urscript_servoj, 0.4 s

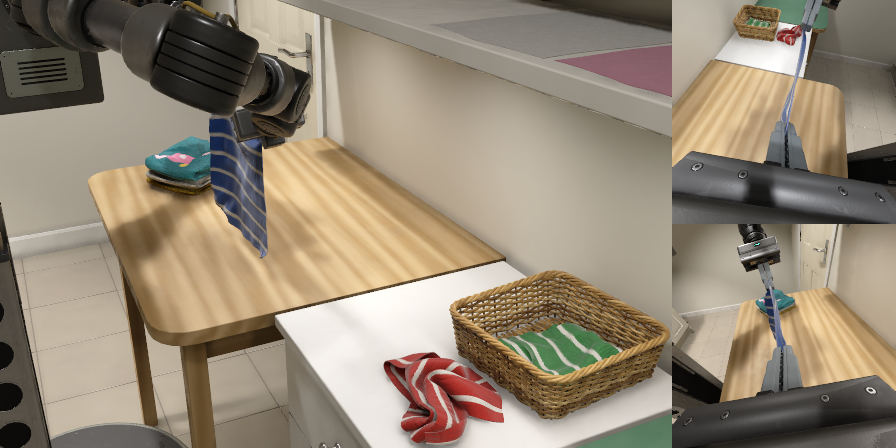R joints 73 75 -101 129 -17 18 -130, 382 -208 292, 12 90 -43, 99 -8 11, 2. L joints 69 42 -81 136 -47 -18 78, 384 47 281, 10 -74 -66, -99 -5 -10, 2. Torso joints 864. Camera -36 -1467 691, 37 83 -40, 91 -42 -2
servoj([1.2810, 1.3158, -1.7616, 2.2484, -0.3048, 0.3096, -2.2750]) # right
rq_move(251) # right
servoj([1.2102, 0.7396, -1.4205, 2.3684, -0.8145, -0.3095, 1.3641]) # left
rq_move(251) # left
set_torso([0.864])

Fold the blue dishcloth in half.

servoj([1.2645, 1.2733, -1.7571, 2.1796, -0.2917, 0.3098, -2.2817]) # right
rq_move(254) # right
servoj([1.1715, 0.7203, -1.4206, 2.3320, -0.7954, -0.4142, 1.2696]) # left
rq_move(255) # left
